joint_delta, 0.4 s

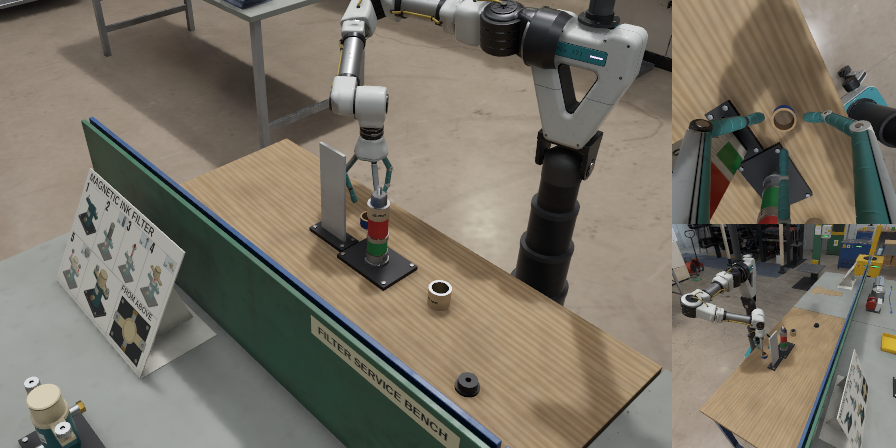R joints 78 96 -104 123 -104 67 101, 277 -403 895, 0 0 -100, -32 95 0, 67, tips 0 -40 199, 35 20 200, -34 20 199. Torso joints 448. Base. Camera 1525 459 1968, -63 -49 -60, -61 79 -1

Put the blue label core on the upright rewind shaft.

R467467472466472443519501t500500500i500500500m500500500 B500500500
